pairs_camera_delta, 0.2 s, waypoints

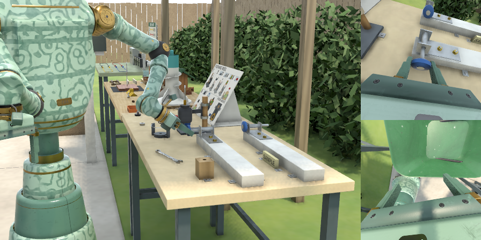R -425 111 1128, 0 97 22, -68 17 -71, 110. L 36 47 1826, 80 51 31, 23 22 -95, 45. Base. Camera 511, 0 -98 -22

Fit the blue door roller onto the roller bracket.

R: position x=+0 y=+0 z=+0 | L: position x=+25 y=-2 z=+7 rotation rx=+0.1 ry=-0.1 rz=-0.3 grip=-10 | base forward=+0 left=+0 turn_left=+0.0
